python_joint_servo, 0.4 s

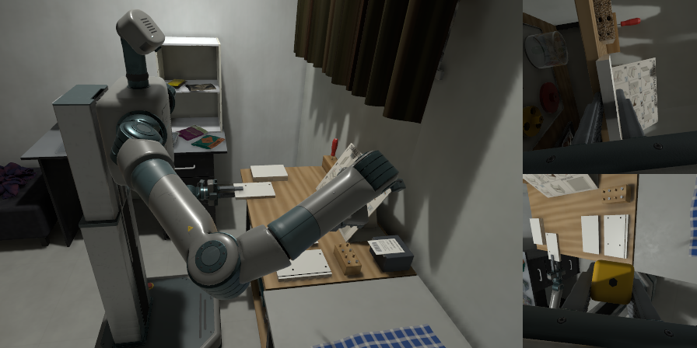R joints 64 63 -39 90 -71 103 -142, 572 -408 393, 0 54 -84, -14 -83 -54, 42. L joints -35 8 7 100 -1 24 -79, 408 338 7, 100 1 0, 0 0 100, 22. Torso joints 753. Base. Camera 263 -1051 909, 15 86 -50, 99 -15 4
right.servo_j([1.110, 1.101, -0.675, 1.571, -1.242, 1.797, -2.486])
right.gripper.move(0.042)
left.servo_j([-0.610, 0.142, 0.114, 1.754, -0.015, 0.418, -1.373])
left.gripper.move(0.022)
torso.move(0.753)
base.move(0.000, 0.000, 0.000)

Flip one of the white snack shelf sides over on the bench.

right.servo_j([1.111, 1.102, -0.674, 1.571, -1.240, 1.798, -2.486])
right.gripper.move(0.032)
left.servo_j([-0.619, 0.145, 0.115, 1.783, -0.010, 0.397, -1.364])
left.gripper.move(0.000)
base.move(0.000, 0.000, -0.001)
